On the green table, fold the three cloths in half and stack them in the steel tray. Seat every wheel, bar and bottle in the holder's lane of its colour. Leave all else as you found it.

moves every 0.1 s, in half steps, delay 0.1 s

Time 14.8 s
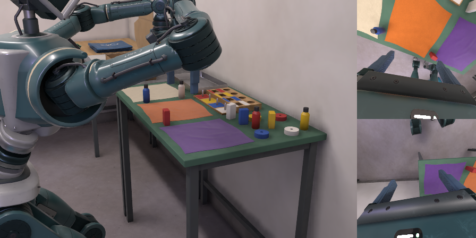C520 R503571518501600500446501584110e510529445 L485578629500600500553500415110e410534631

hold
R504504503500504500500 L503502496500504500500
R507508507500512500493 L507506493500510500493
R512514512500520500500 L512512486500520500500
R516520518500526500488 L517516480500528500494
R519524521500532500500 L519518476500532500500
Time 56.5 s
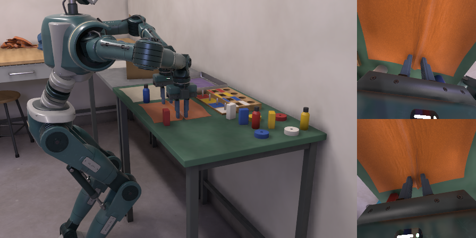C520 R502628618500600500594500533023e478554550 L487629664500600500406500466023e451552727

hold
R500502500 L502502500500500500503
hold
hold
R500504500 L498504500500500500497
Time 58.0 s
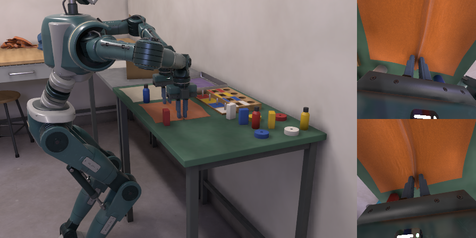C520 R502628618500600500594500533014e478554550 L486629664500600500406500466012e451552727

L502504500500500500497
R500506500502500500495 L502504500500500500495
L502506500500500500495
hold
hold
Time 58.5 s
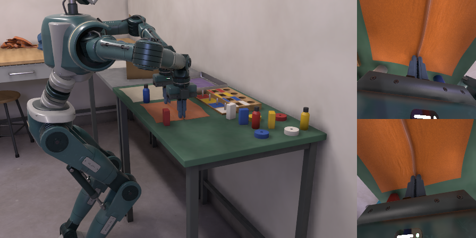C520 R502628618500600501594499533003e478554550 L487629664500600500406500467002e451552727

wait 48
R502494500 L502494500
R502482500 L502482500
R502466500 L500466500
R502456500 L500456500
R502452500498498500500 L502452500500498500500
R500452500 L502450500
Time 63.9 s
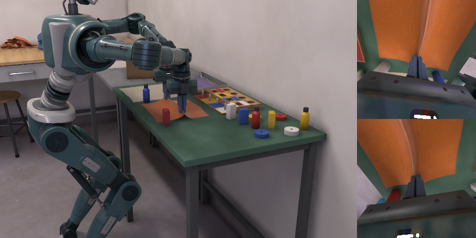C520 R503622618500600501594499533003e477553549 L487622664500600500406500467002e451549728

R502450500 L500450498e496468497
R502450498 L500452498
R502452498 L500452498
R502452500 L500452500
R502452502500498502500 L500450500500498500500
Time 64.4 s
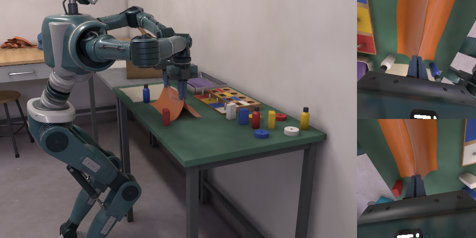C520 R503608618501600500594499534003e476551548 L487609664500600500406500466002e450542728

R502452500 L500452500
R502452500 L500452500
R502452500 L500452498
R502452500 L500452500e493472495
R502452500e501480504 L500452500
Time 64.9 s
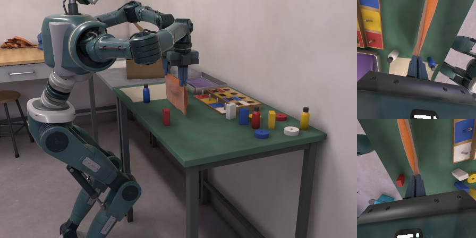C520 R503595618500600500594500535003e476548549 L487595664500600500406500465002e448536728

R502452500 L502450500
R502450500500498500500 L502450498500498500500
R502452500 L500452498
R500454500 L500454500
R502462500 L500462500
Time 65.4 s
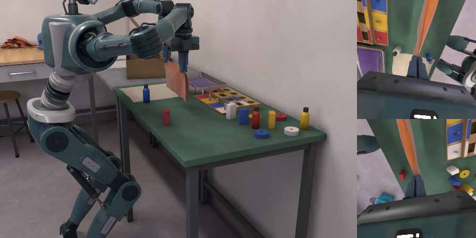C520 R504582618500600500593500535003e477544551 L487582663500600500407500464002e446529727

R500472500 L500474500
R500486500 L500486498
hold
L500500500
hold
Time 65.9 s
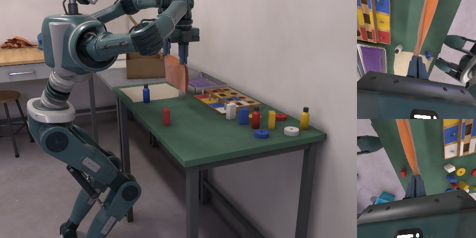C520 R504576618500600500594500535003e478542552 L487576663500600500407500464002e445527726

hold
hold
hold
hold
hold
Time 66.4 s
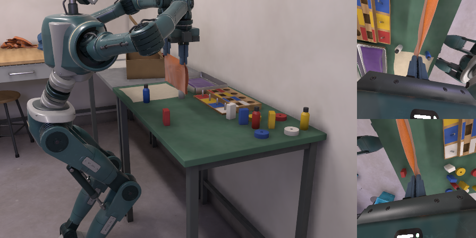C520 R504576618500600500594500535003e478542552 L487576663500600500407500464002e445527726

hold
hold
hold
Le494488497
Le483460490
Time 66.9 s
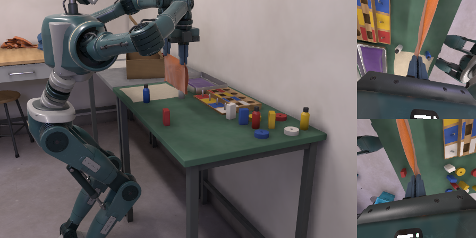C520 R504576618500600500593500535003e478542552 L487576663500600500407500464002e445527726

Le476444483
Le471440476
Le468442471
Le469446465
Le467450461
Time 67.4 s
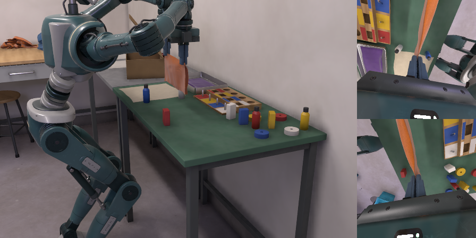C520 R504576618500600500594500535003e478542552 L487576663500600500407500464002e439514721

Le468454457
L498498500e468460453
Le476474466
L500500500
hold
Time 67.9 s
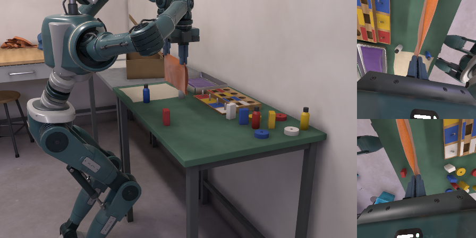C520 R504576617500600500593500535003e478542552 L487576663500600500407500464002e431503710

hold
hold
hold
hold
hold
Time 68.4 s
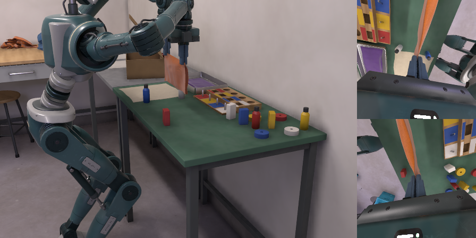C520 R504576618500600500593500535003e478542552 L487576663500600500407500464002e431503710

R504500513 L504500513e504504515
R510500530500498498500 L508500527500500498500e508508531
R516502547501498494500 L514500544503500496500e509512548
R518502557503500492500 L519502555503498494500e510518558
R520500559503500494500 L520502559503498492500e506518559
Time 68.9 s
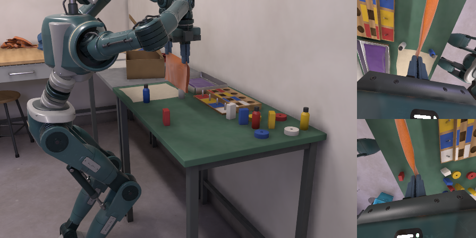C520 R507576625503600500593497536003e481539556 L489576670502600501407502464002e432504716

R520500559503498494500 L520500559503500492500e498508546
R520500561503498492500 L520500559503500494500
R520500561503500492500 L520500559503498494500
R520502561503500494500 L520502561503498494500
R520502561505498495500e520478547 L520500561503500492500
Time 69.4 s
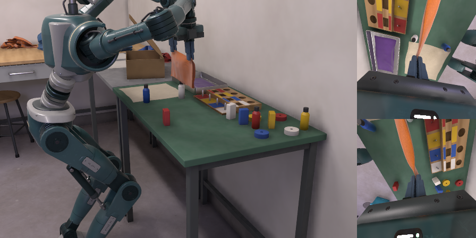C520 R512576641508600503593491537003e488534568 L495576687508600504408509463002e432507729

R520500561505498493500 L520500561503500492500
R520498561503498492500 L520500561503500494500e488500527
R520502561503500492500 L520500559503498494500
R520502561503500492500 L520500557503498492500
R520500559503498492500 L518500559503500492500
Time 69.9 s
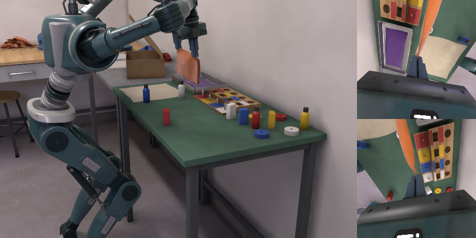C520 R518576658514599506592485537003e493529581 L500576703514599506409515463002e429507737

R520500561503498494500 L520500561503500494500
R522502562503498494500 L522500562503498494500e493506521
R522504560503500492500 L522504560503498494500e493506519
R522504560505500493500 L520504557503500492500e493508521
R522506560505498493500 L522506560503500492500e495512522
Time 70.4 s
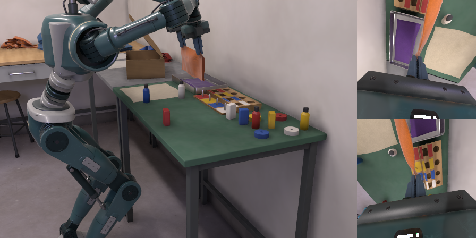C520 R523577674520598508590478538003e497527596 L506576719520598508410522463002e427509744

R524508558503498492500 L524508560503498492500
R526510558503500492500 L526510556503498492500
R526510558503500492500 L526510556503500492500e504530531
R526514556503500492500 L526514556503500492500
R526516556503500492500 L528514556503500492500
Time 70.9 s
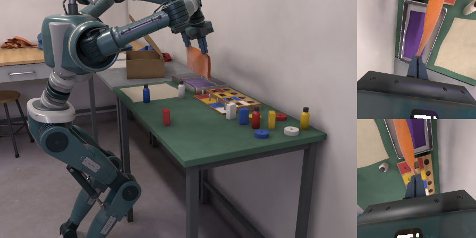C520 R530579690526596511588472538003e498529611 L513579735527596511412529463002e427514750

R529516555503500492500 L529516555505500493500
R529516553505500493500 L529518555505500493500
R529520553505500491500 L529520553503500492500
R531520553503500490500 L531518553503500492500
R531520553503500492500 L531518553503500492500e512538514
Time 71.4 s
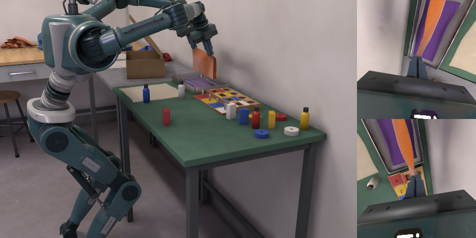C520 R538584705533593514586464537003e498533625 L520584750533593514414536464002e428522755

R529518553503500492500 L529520553503500492500e512538514
R527520550503498492500 L527520550503500492500e513528506
R522514542503498492500 L522514542503500494500e510522501
R518510529503500494500 L518510529503500496500
R510506516 L510504516
